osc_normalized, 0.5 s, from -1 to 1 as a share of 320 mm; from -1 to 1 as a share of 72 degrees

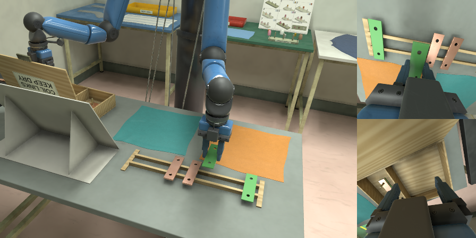R 517 -312 145, 0 0 -100, 0 -100 0, 94. L 450 468 90, 0 1 -100, 30 -95 -1, 35. Base. Camera 1152 816 672, -71 -49 -51, -59 80 5

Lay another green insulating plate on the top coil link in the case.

[0.000, 0.000, 0.000, 0.000, 0.000, 0.000, -1.00, -0.007, -0.307, -0.002, 0.002, -0.002, -0.014, 0.45, 0.000, 0.000, 0.000]
